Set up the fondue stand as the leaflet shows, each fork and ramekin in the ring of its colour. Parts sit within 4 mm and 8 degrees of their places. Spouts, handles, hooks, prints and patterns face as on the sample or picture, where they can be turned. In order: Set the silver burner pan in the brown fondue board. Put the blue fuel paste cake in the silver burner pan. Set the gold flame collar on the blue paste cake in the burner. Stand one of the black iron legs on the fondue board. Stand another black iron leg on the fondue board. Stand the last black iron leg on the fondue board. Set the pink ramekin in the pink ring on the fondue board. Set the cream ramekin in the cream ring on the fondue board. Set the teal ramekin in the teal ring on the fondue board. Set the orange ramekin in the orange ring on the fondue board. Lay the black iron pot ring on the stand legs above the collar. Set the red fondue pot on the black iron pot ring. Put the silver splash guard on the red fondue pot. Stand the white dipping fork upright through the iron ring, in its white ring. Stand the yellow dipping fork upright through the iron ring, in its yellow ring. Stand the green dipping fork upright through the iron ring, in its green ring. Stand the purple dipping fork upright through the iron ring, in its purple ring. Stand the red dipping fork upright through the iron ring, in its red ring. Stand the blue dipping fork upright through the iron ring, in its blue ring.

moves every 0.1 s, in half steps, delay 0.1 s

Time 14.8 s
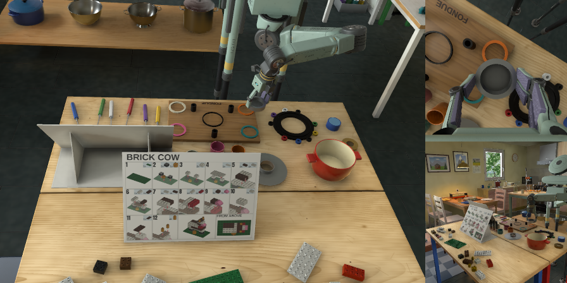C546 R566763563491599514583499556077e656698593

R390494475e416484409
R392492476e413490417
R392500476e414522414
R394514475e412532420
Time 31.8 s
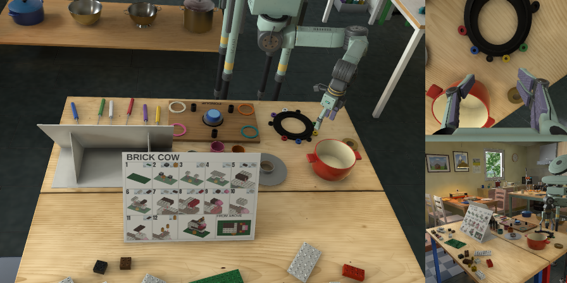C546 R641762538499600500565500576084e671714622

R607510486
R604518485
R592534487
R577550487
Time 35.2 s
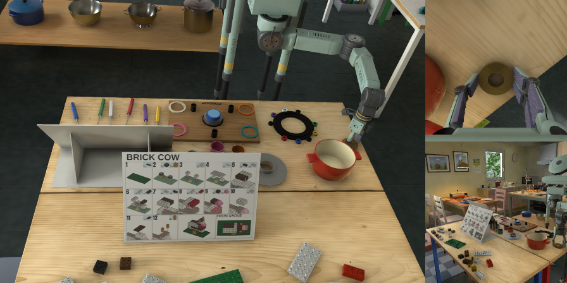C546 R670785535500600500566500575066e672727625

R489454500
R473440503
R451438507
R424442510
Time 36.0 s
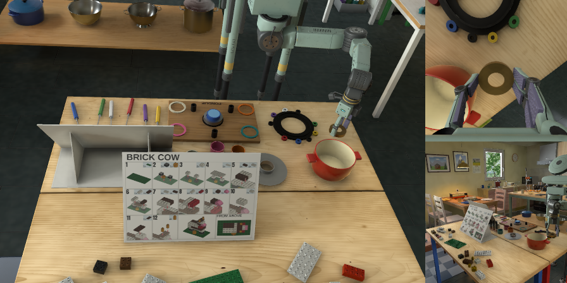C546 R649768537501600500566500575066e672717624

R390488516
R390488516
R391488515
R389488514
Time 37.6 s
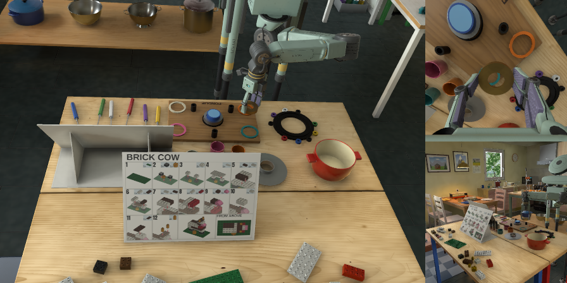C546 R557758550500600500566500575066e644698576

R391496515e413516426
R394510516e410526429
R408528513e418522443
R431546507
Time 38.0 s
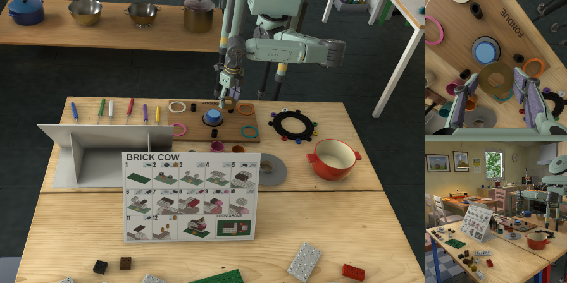C546 R535757553500600500566500575066e625699561

R459554506
R481550501
R496536500
R500516500
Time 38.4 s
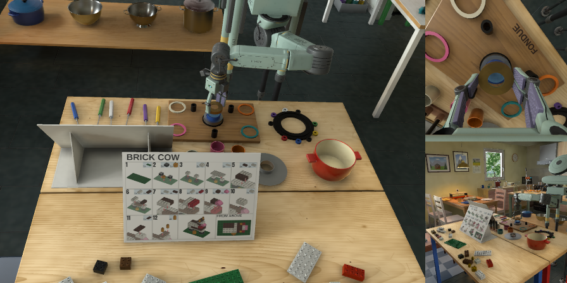C546 R525767555500600500566500575066e615702555

hold
hold
R502506499
R504512498501498502500
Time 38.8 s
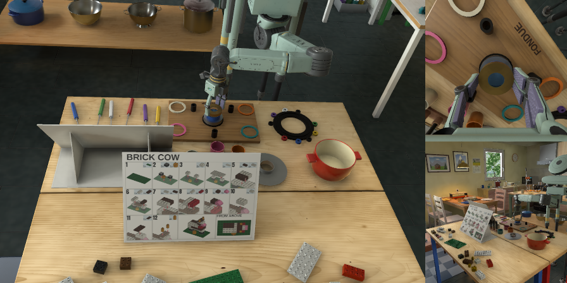C546 R525769555500600500566500575066e615703555

R502516499
R500516500
R500516500
R500516500
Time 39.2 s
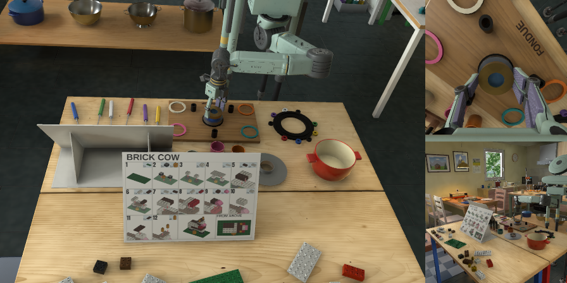C546 R525773554499600500565500576066e616705555

hold
hold
R500500500
hold
R500500500500500500518
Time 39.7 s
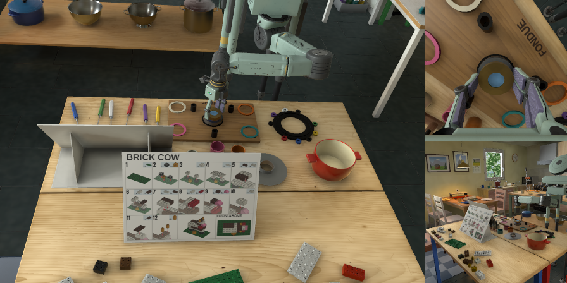C546 R525775555499600500565500576066e616706555

hold
hold
hold
hold
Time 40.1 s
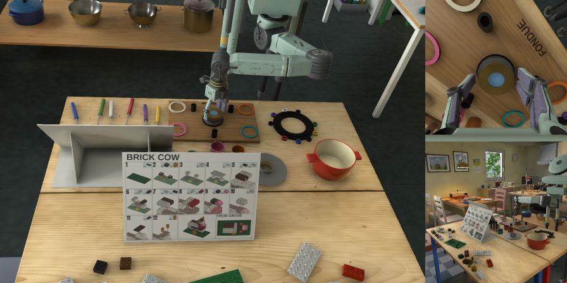C546 R525775555499600500565500576084e616706555

hold
R500496500
R502478499
R501454497
R501432487
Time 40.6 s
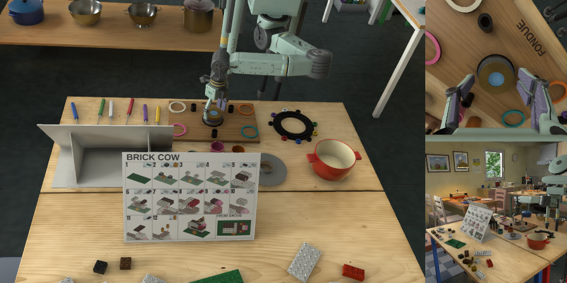C546 R525773554499600500565500576084e616705555

R500420470
R503428440
R503444414
R504460394
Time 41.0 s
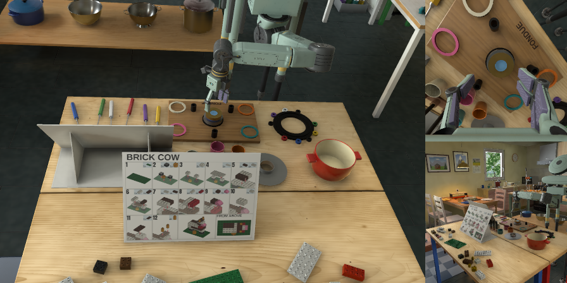C546 R526758548499600500565500576084e616700557

R503472388
R503480388497500499500
R502482386
R502482386
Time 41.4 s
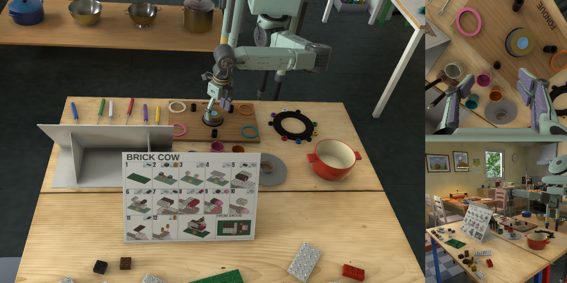C546 R526751526499600501565500576084e612700555

R502480386
R504480386
R503482388
R504488390
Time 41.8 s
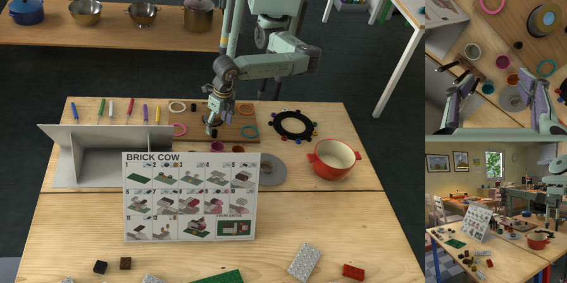C546 R527747503499600501565500576084e601701552

R502500402
R501520430
R500536459
R500532480
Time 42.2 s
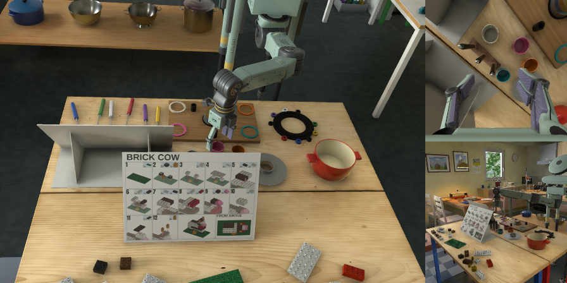C546 R527746483499600501565500576084e587703549

hold
hold
hold
R499516498499502498460
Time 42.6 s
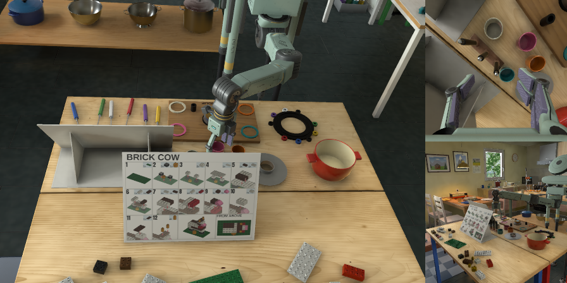C546 R528750481499600500565500576084e586705548

R502530499499502498460
R500542500500502500460
R502542499500500500460
R502542499500500500463
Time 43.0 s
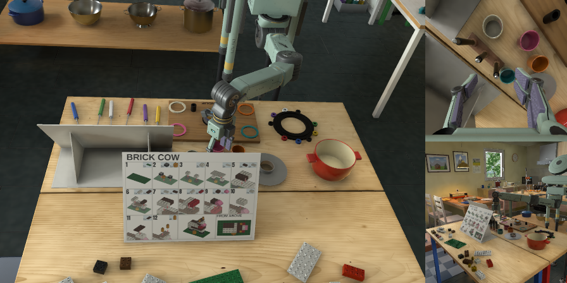C546 R528755481500600500566500575069e587707548

R500542500
R500536500
R500528500
R498516501
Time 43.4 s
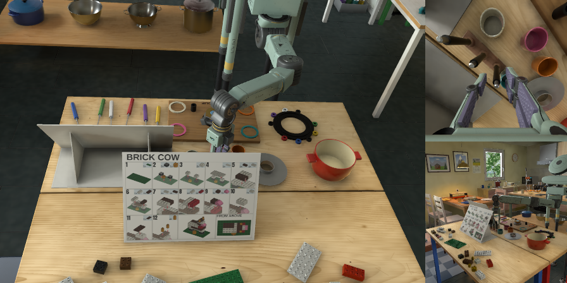C546 R528764481500600500566500575034e589711547

hold
hold
hold
R500498500500500500468
hold
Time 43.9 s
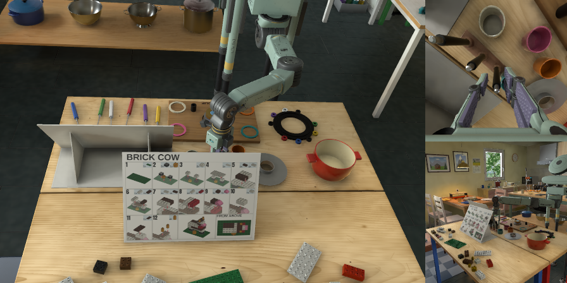C546 R528766481500600500566500575032e589712547

hold
hold
hold
hold
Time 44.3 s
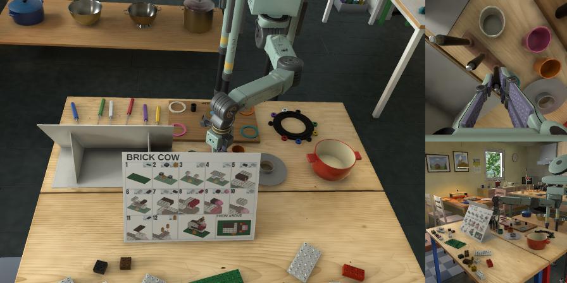C546 R528766481500600500566500575013e589712547

hold
hold
R500492500
R502474499
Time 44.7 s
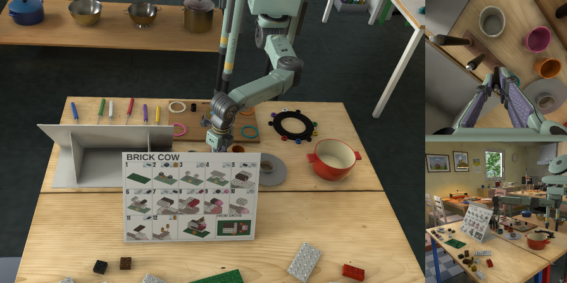C546 R528766481500600500566500575012e589712547

R501452502
R500432506
R504422524
R510424550
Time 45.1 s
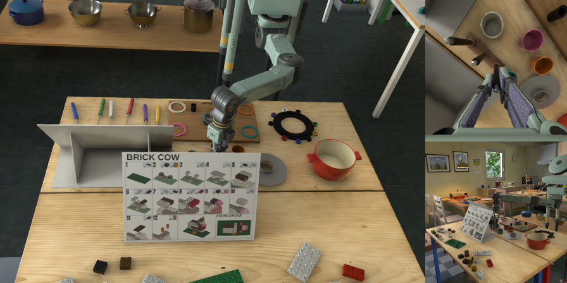C546 R528755482500600500566500575012e589706548

R516438576
R519462592
R520482604
R520490609
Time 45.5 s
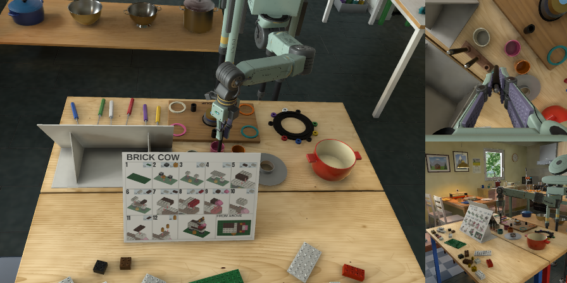C546 R530744495500600499566501575012e600700551

R521492608
R521492606
R521492608
R520490611
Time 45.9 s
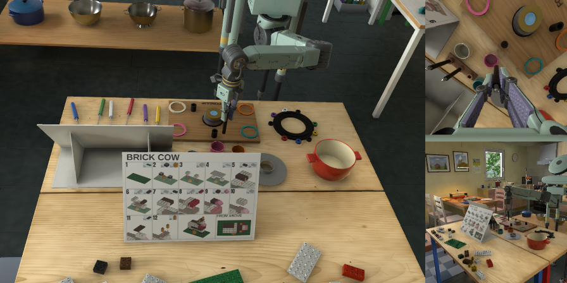C546 R535743517500600499566501575012e615696557

R520492609
R520492609
R520492611
R520492611
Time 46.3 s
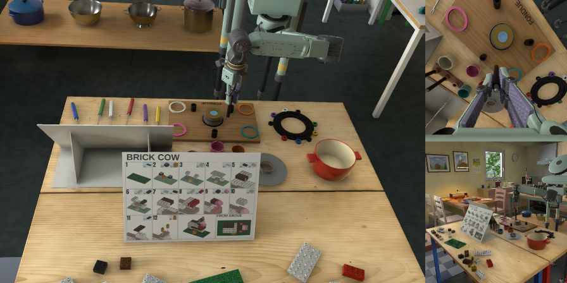C546 R539741539500600499566501575012e625693564

R520500609
R519512603503498501500
R516530584
R509550559
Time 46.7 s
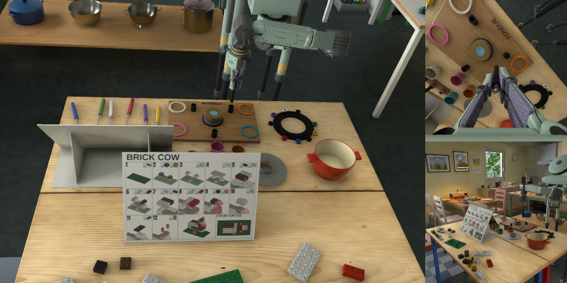C546 R543741561500600499566501575012e632691570

R505558533
R502554514
R500534504
R501516502
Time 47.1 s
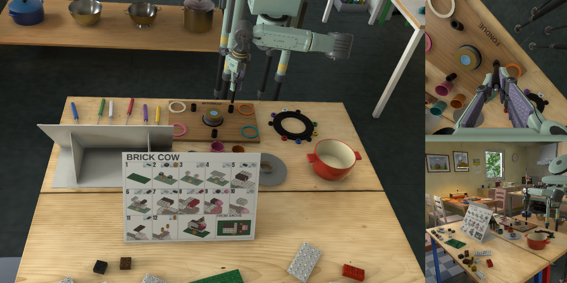C546 R544751570500600500566501575012e635694570

R500502500
hold
hold
hold
R499506498
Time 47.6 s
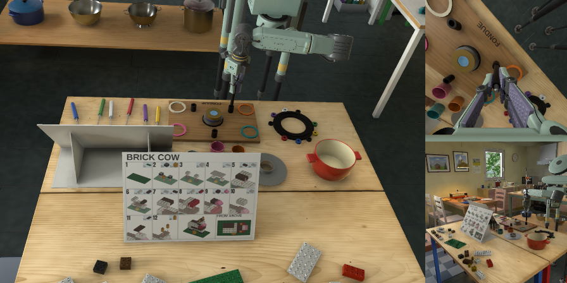C546 R544754570499600500566501575012e635695570

R499512498
R500516500
R500516500
R500518500
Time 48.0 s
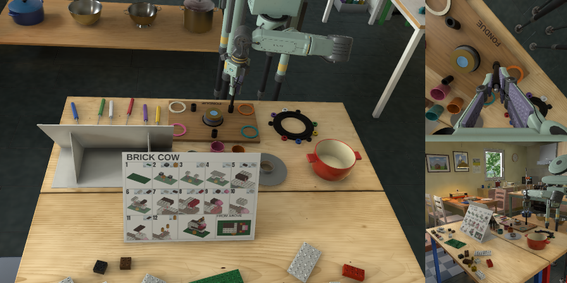C546 R544756570500600500566501575012e635696569

R500518500
R500518500
R500516500
R500516500
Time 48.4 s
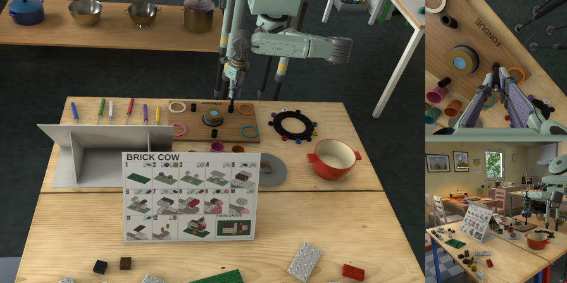C546 R544760570500600500566500575012e635698569

R500516500
R500510500
hold
hold
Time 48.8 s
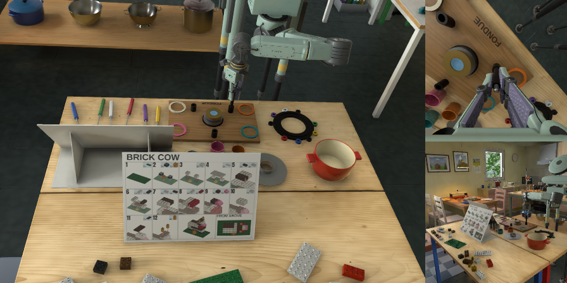C546 R544763570499600500566501575012e635699568

R500500500500500500520
hold
hold
hold
hold
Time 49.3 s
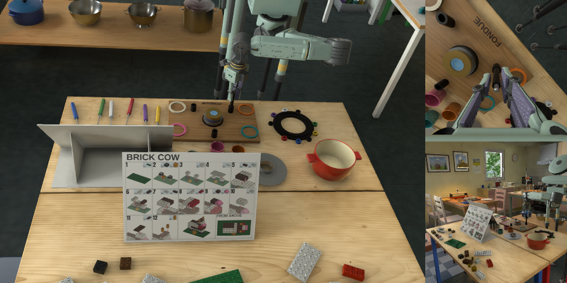C546 R544763570499600500566501575025e635699568

hold
R502496499
R502478499
R500456500
